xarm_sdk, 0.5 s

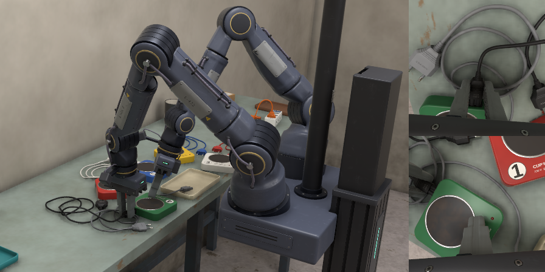R 395 115 40, 19 27 -94, 52 -84 -14, 0. L 407 226 21, -1 -12 -99, 100 -7 0, 18. Camera -495 1577 813, 43 -84 -33, -88 -47 6
right.set_servo_cartesian([394.7, 114.5, 39.6, -171.5, -17.4, 28.9])
right.set_gripper_position(0)
left.set_servo_cartesian([406.9, 225.8, 21.5, -180.0, 6.8, 86.3])
left.set_gripper_position(138)

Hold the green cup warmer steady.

right.set_servo_cartesian([395.2, 115.2, 23.1, -171.1, -17.3, 28.7])
left.set_servo_cartesian([406.2, 212.2, 22.9, -179.9, 7.5, 86.3])
left.set_gripper_position(0)
